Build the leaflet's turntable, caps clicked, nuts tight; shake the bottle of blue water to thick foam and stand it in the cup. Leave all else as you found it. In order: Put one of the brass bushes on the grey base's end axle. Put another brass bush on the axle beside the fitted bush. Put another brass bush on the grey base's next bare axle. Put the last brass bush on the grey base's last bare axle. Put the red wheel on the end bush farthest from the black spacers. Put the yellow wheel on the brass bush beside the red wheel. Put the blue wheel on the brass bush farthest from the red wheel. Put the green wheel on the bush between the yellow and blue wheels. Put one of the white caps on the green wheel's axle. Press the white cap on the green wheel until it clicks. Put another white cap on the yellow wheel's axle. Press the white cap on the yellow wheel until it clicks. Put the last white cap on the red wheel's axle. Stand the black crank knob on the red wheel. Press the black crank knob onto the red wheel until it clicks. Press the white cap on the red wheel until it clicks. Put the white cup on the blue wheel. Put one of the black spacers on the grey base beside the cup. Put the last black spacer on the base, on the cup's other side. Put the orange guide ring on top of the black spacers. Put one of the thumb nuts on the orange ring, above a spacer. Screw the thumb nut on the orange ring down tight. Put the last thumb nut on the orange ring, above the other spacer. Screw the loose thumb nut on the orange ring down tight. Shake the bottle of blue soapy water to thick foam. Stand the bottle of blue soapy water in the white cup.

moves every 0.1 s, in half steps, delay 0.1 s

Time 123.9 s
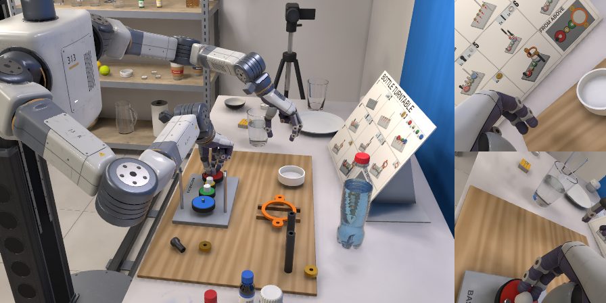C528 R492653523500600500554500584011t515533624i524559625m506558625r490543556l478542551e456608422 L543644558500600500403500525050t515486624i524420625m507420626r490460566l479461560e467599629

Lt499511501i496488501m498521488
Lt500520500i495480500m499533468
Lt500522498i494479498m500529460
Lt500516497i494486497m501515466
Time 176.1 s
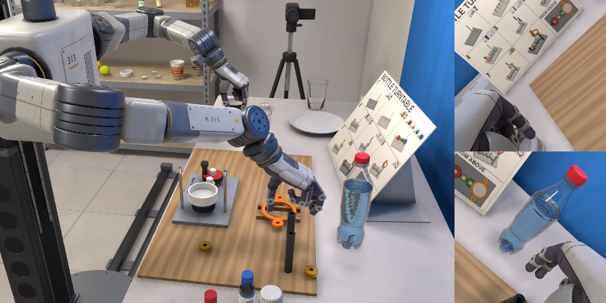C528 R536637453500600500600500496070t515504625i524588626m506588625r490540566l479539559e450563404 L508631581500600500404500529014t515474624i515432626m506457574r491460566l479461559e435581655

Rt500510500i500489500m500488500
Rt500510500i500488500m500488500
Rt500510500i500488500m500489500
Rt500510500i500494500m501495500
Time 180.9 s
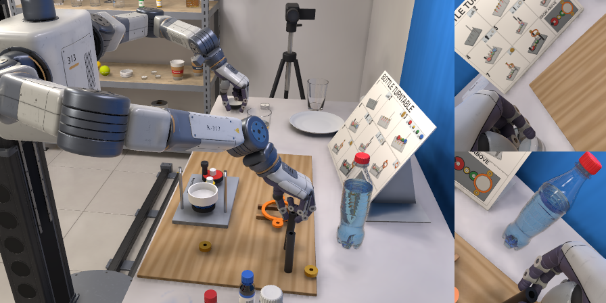C528 R536642454499600500600501496010t516536624i524562626m506561625r490540563l479539557e451565405 L508631581500600500404500529014t515474624i515432626m506457574r491460566l479461559e435581655

R470402526500496500500i499495498r500500497e480444492
R444404549500494500500r500500497l500500498e476446490
R423420567500492500500e478452493
R412436580500492500500t500511497i499494499m499494498r500501497l500501498e486458500
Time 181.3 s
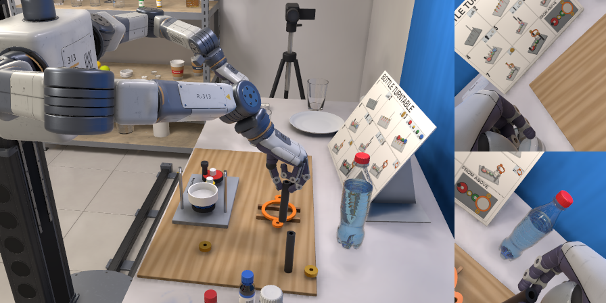C528 R531624459500600500600500497010t516536624i524561625m507561625r491540560l479539554e447555403 L508631581500600500404500529014t515474624i515432626m506457574r491460566l479461559e435581655

R412450580500492500500t500512496i499494498e490460507
R418460575500494503500t500513496i499493498l500501499
R427464567500494503500m500494497r499501499l500501499
R439472556501494502500
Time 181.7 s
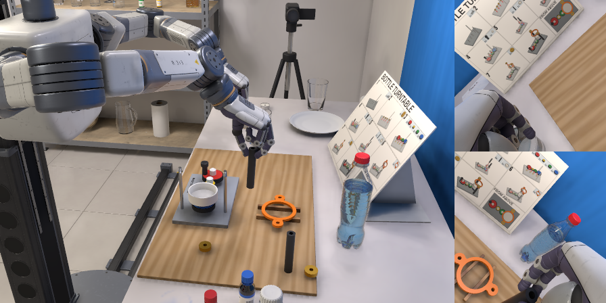C528 R513612475500600500600500503009t516536624i524560625m506560625r491541557l479540552e445547404 L508632581500600500404500528014t515474624i515432626m506457574r491460566l479461559e435581655

R448480547r499501499l500501499
R461492535501498502500
R472500527
R486504515500498500500r500502499
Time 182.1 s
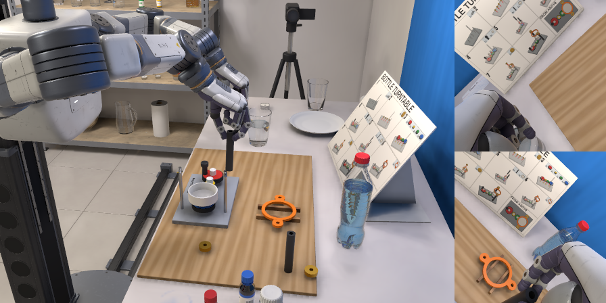C528 R502608485500600500600500505009t516537624i524560625m506560625r490542556l478541551e446544407 L508631581500600500404500529014t515474624i515432626m506457574r491460566l479461559e435581655

hold
hold
hold
hold
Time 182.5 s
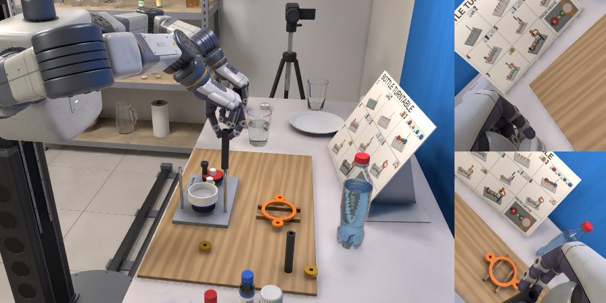C528 R500609487500600500600500506009t516537624i524560625m506560625r490543556l478541551e447543408 L508631581500600500404500529014t515474624i515432626m506457574r491460566l479461559e435581655

R500500500
R496502498500500497500
R495504496504500495500
R496508498504500495500
R497510500
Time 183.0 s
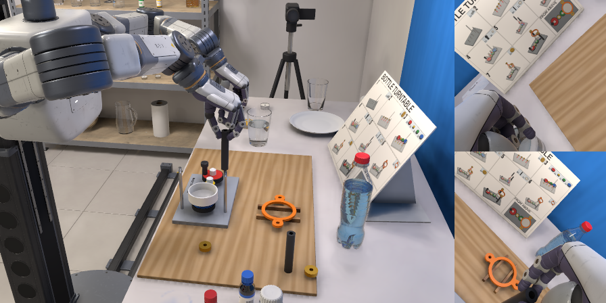C528 R499609486502600501600498506009t516537624i524560625m506560625r490543556l478541551e446544406 L508631581500600500404500529014t515474624i515432626m506457574r491460566l479461559e435581655

R500510500e502498503
R500510500
R500510500
R500512500
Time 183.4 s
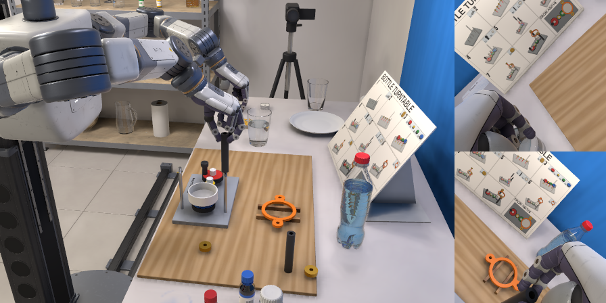C528 R499611486503600502600497506009t516537624i524560625m506560625r490543556l478541551e446544406 L508631581500600500404500529014t515474624i515432626m506457574r491460566l479461559e435580655

R500512500
R500512500
hold
hold
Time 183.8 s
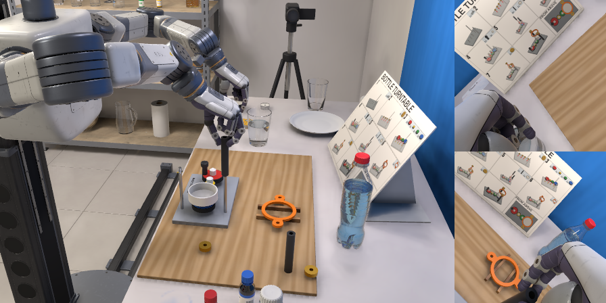C528 R499613486503600502600497506009t516537624i524560625m506560625r490543556l478541551e447546406 L508631581500600500404500529014t515474624i515432626m506457574r491460566l479461559e435581655

hold
R500512500
R500528500
R500544500
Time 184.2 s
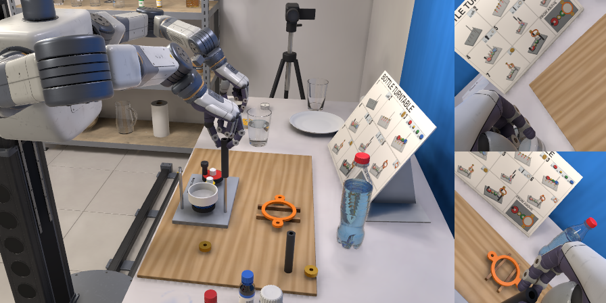C528 R499615486503600502600497506009t516537624i524560625m506560625r490543556l478541551e447546406 L508631581500600500404500529014t515474624i515432626m506457574r491460566l479461559e435581655

R500552500
R500558500e515530504
R500560500t499512496e516526508
R500558500
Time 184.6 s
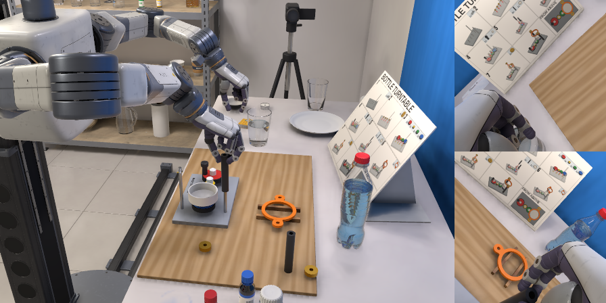C528 R499626486503600502600497506009t515537624i524560625m506560625r490543556l478541551e450552407 L508631581500600500404500529014t515474624i515432626m506457574r491460566l479461559e435581655

R500556500
R500552500
R500544500
R500532500
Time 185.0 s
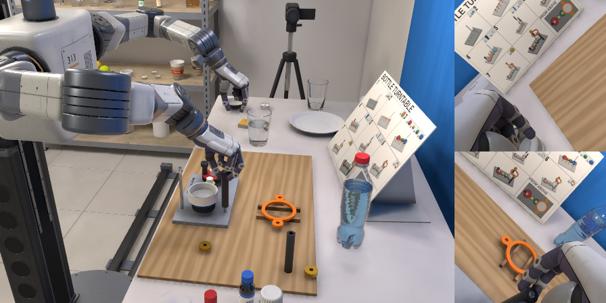C528 R499637486503600502600497506009t515537624i524560625m506561625r490543556l478541551e453559408 L508631581500600500404500529014t515474624i515432626m506457574r491460566l479461559e435581655

R500520500
R500510500
hold
hold
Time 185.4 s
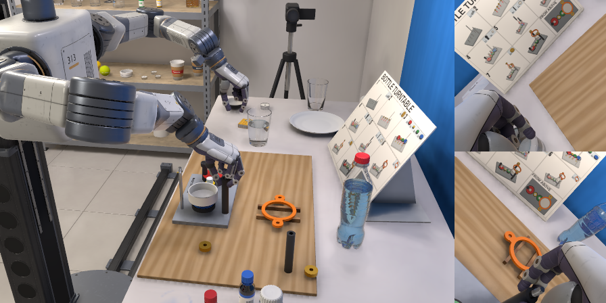C528 R499641486503600502600497506009t515537624i524560625m506561625r490543556l478541551e454562408 L508631581500600500404500529014t515474624i515432626m506457574r491460566l479461559e435581655

hold
Rt500506498i499497499m500497499
R500498500t501500500i500499500m500499500
R500496500t500498500i500502500m500502500
R500492497t500496500i500504500m500504500
R504478492t499490500i500509500m500509500r500499502l500499501
R510464483t500490500i500509500m500508500r500496503l501497503e484470492
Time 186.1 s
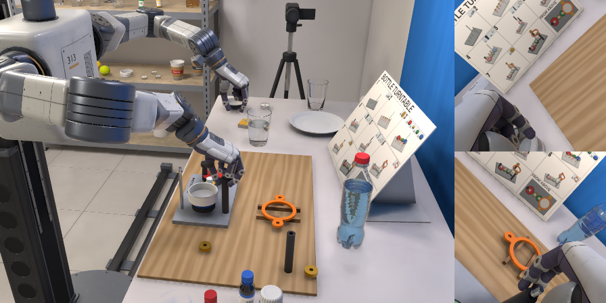C528 R499640486503600502600497506014t515534624i524562625m506563625r490543556l478541551e453562408 L508631581500600500404500529014t515474624i515432626m506457574r491460566l479461559e435581655

R527462461t500493500i500504500m500504500r500499505l500498505
R545470436498500501500r500499504
R561482413r500500507l500500503
R567486401500500503500r500499505l501501503
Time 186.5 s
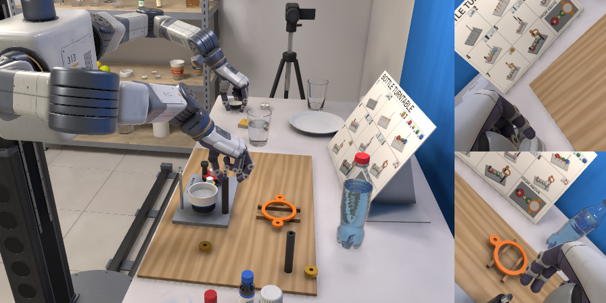C528 R504633479503600501600497506030t515525624i524569625m506569625r490541560l478539555e448557404 L508631581500600500404500528014t515474624i515432626m506457574r491460566l479461559e435581655

R571490396e462492471
R570488399498500501500r500500502l501500502
R567490404r500500501
R562494412498500501500
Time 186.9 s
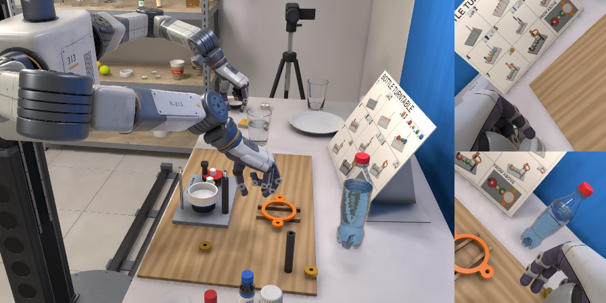C528 R518631458501600501600499506030t515525624i524569625m506569625r490540566l479540558e441556397 L508631581500600500404500529014t515474624i515432626m506457574r491460566l479461559e435581655

R555500422l500500501
R547508432
R536520447
R525528460e511510505
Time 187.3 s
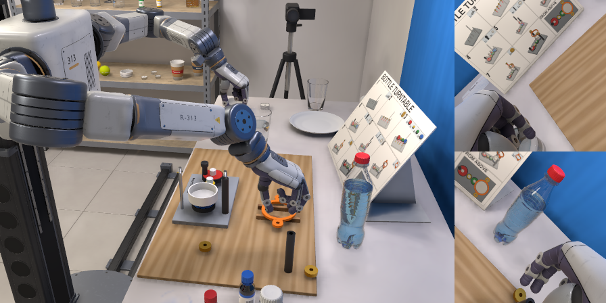C528 R530631442500600501600500506030t515525624i524569625m506569625r490540566l479539559e439558396 L508631581500600500404500529014t515474624i515432626m506457574r491460566l479461559e435581655

R515530477e512508506
R509528489e508510504
R502518496e503510500
hold
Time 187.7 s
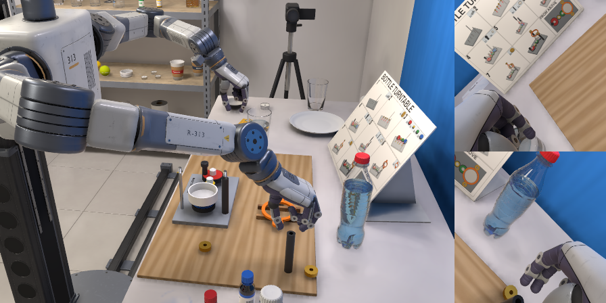C528 R534637436500600501600500506030t515525624i524569625m506569625r490540566l479539559e441560397 L508632581500600500404500529014t515474624i515432626m506457574r491460566l479461559e435581655

hold
hold
hold
R501504502
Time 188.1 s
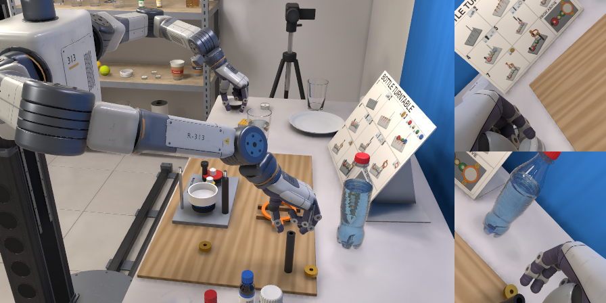C528 R534637436501600500600499506030t515525624i524569625m506569625r490540566l479539559e441560397 L508631581500600500404500529014t515474624i515432626m506457574r491460566l479461559e435581655

R501508502
R500510500
R500510500
R500510500
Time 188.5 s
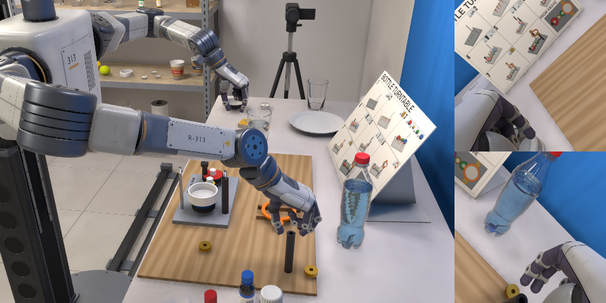C528 R534639436500600500600500506030t515525624i524569625m506569625r490540566l479539559e441561397 L508631581500600500404500529014t515474624i515432626m506457574r491460566l479461559e435581655

R500510500
R500510500
R500510500
R498510501
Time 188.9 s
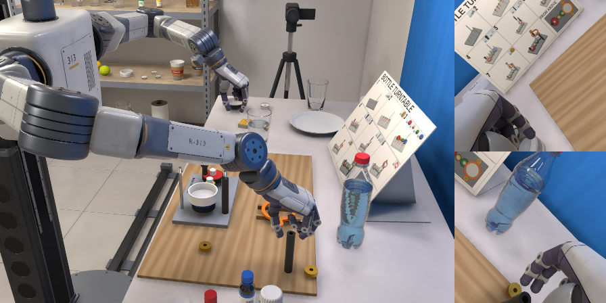C528 R534641436500600500600499506030t515525624i524569625m506569625r490540566l479539559e442562397 L508631581500600500404500529014t515474624i515432626m506457574r491460566l479461559e435581655

R498510501
R500510500
R500510500
R500508500
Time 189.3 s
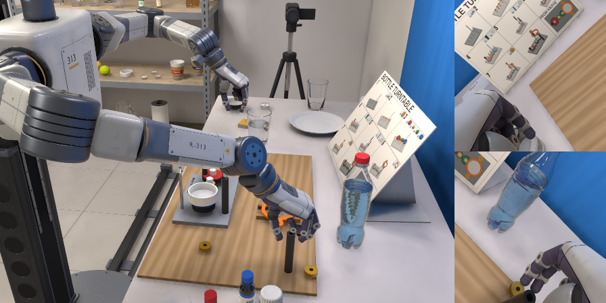C528 R534643436500600500600500506030t515525624i524569625m506569625r490540566l479539559e442563397 L508631581500600500404500529014t515474624i515432626m506457574r491460566l479461559e435581655

hold
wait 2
Rt500505500i500495500m500496500
hold
Rt500505500i499495500m500496500
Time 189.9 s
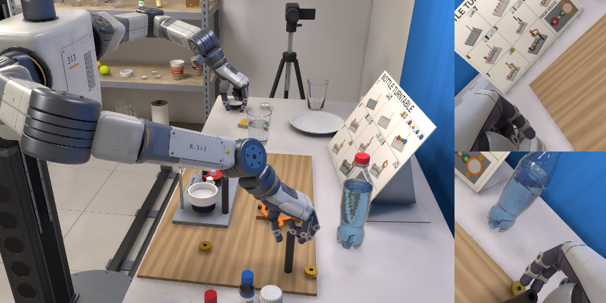C528 R534644436501600500600499506028t515525624i524568625m506568625r490540566l479539559e442564397 L508631581500600500404500529014t515474624i515432626m506457574r491460566l479461559e435581655

Rt500504500i499495500m500496500
Rt500504500i500495500m500496500
Rt500504500i500495500m500496500
Rt500504500i500495500m500496500
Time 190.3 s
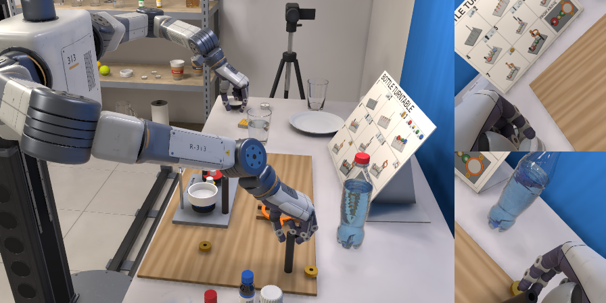C528 R534644436501600500600499506016t515531624i524561625m506563625r490540566l479539559e442564397 L508631581500600500404500529014t515474624i515432626m506457574r491460566l479461559e435581655

Rt500505500i500495500m500496500
Rt500501500i500499500m501500500
Rt500506498i499498499m500498499r500500499
Rt501512496i499495498m500496498r500500497l500500497
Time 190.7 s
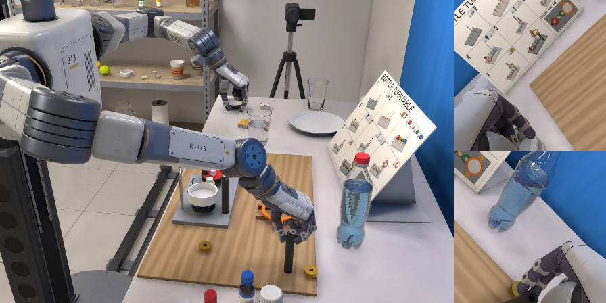C528 R534644436501600500600499506011t515533625i524558626m506560626r490540566l479539559e442563397 L508631581500600500404500529014t515474624i515432626m506457574r491460566l479461559e435581655

Rt502515495i498493497m499493497l501500497
R498488504r500500497
R493464507498498501500i498492497m500493497r500500497l501501498
R475446523500490500500l501500498
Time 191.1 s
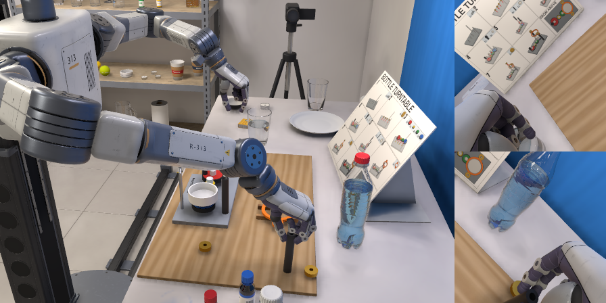C528 R534643437500600500600500506009t515535624i523558625m506560625r490540563l479539557e442563397 L508631581500600500404500529014t515474624i515432626m506457574r491460566l479461559e435581655

R451444545500478500500r500500497l500500498e468468483
R428448564500466500500t501514495r500500497l500500498e461468479
R412448577500460500500e458472478
R404452583501458502500r500501497l500501498e463480482
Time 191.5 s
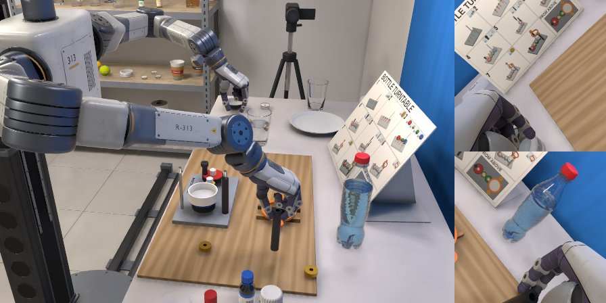C528 R525632444501600500598499520009t516535624i523558625m506560625r490540560l479540554e436558394 L508631581500600500404500529014t515474624i515432626m506457574r491460566l479461559e435581655

R404452586501456502500e468484486
R402452587501454502500e474482491
R404452586501456502500t500513496r500501499l500501499e478480493
R405454584501456502500e487480499
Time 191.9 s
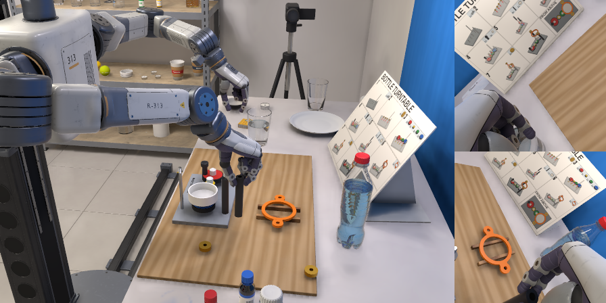C528 R505622461501600500588499548009t516535624i523558625m506560625r490541557l479541552e429554391 L508631581500600500404500529014t515474624i515432626m506457574r491460566l479461559e435581655

R409454582501458502500e492478503
R414458576500460500500r499501499l500501499e499480506
R424464566501466502500e503480508
R436472558501470502500
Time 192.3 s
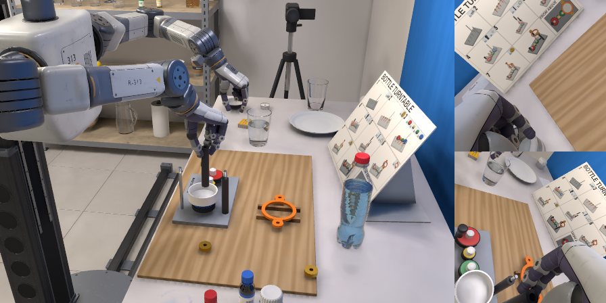C528 R487613478501600500570499572009t515535624i523558625m506560625r490542557l478542551e427549391 L508631581500600500404500528014t515474624i515432626m506457574r491460566l479461559e435581655

R446478548501476502500
R458486537501482502500
R469496529501488502500
R481502518
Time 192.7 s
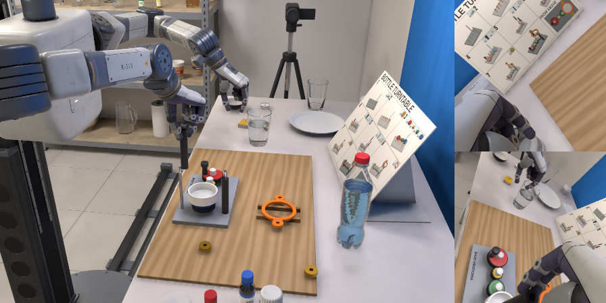C528 R475608488500600500556500583009t515535624i523558625m506560625r490542556l478542551e429546393 L508631581500600500404500529014t515474624i515432626m506457574r491460566l479461559e435581655

R491504509
hold
hold
hold
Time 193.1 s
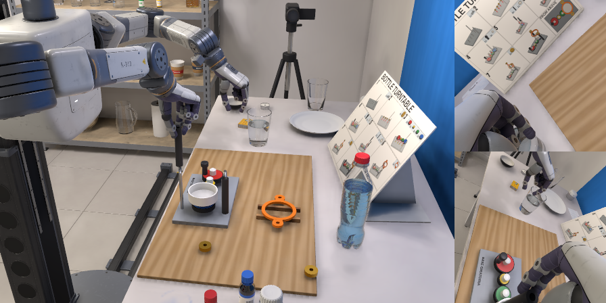C528 R472609490500600501554499584009t515535624i523558625m506560625r490542556l478542551e430546394 L508631581500600500404500529014t515474624i515432626m506457574r491460566l479461559e435581655

R499500498502498499500
R497502500502498496500
R497506500502500496500
R497508500
R500510500
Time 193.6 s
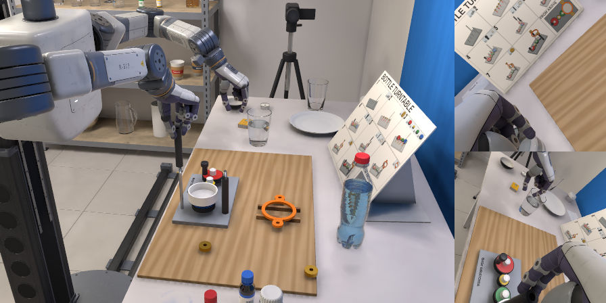C528 R472609490502600502553498584009t515535624i523558625m506560625r490542556l478542551e429547393 L508631581500600500404500529014t515474624i515432626m506457574r491460566l479461559e435581655

R500510500
R500512500
R500512500
R500512500
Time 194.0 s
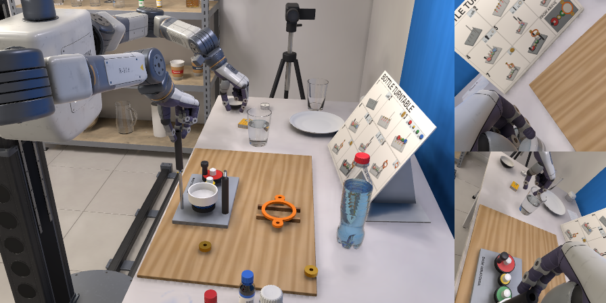C528 R472612490502600502554497584009t515535624i523558625m506560625r490542556l478542551e430548393 L508631581500600500404500529014t515474624i515432626m506457574r491460566l479461559e435581655

R500510500
R500508500
hold
hold
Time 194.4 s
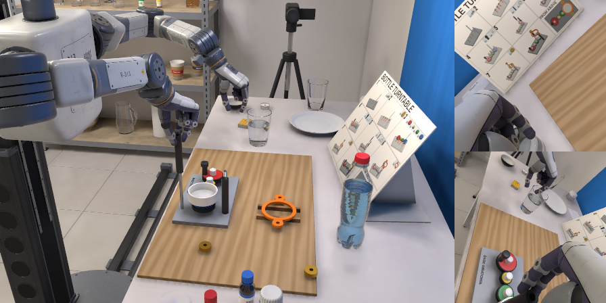C528 R472614490502600502554497584009t515535624i523558625m506560625r490542556l478542551e430549393 L508631581500600500404500529014t515474624i515432626m506457574r491460566l479461559e435581655

hold
R500512500e502498503
R500528500e508504504
R500544500
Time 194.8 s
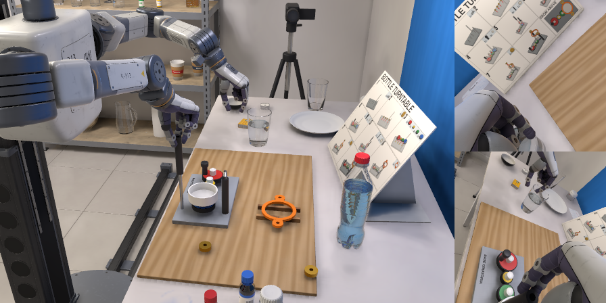C528 R472615490502600502554497584009t515535624i523558625m506560625r490542556l478542551e431549393 L508631581500600500404500528014t515474624i515432626m506457574r491460566l479461559e435581655

R500552500
R500558500
R500560500
R500558500
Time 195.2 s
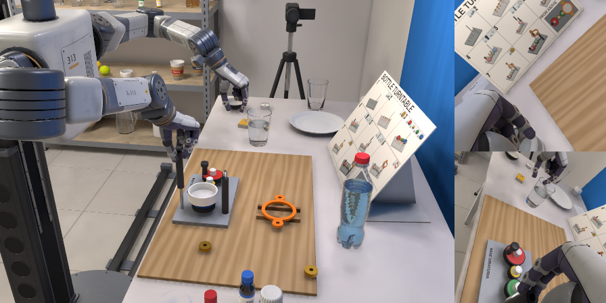C528 R472626490502600502554498584009t515535624i523558625m506560625r490542556l478542551e434553393 L508631581500600500404500529014t515474624i515432626m506457574r491460566l479461559e435581655

R500558500
R500552500e514528502
R499544498
R499530498
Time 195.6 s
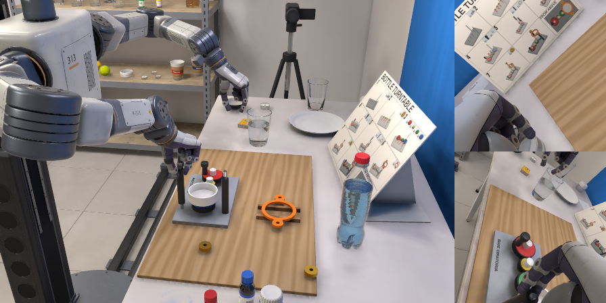C528 R472637490502600502554497584009t515535624i523558625m506560625r490542556l478542551e437560394 L508631581500600500404500528014t515474624i515432626m506457574r491460566l479461559e435581655

R499520498
R500510500t502513496i499493498m499492497r500501500
hold
hold
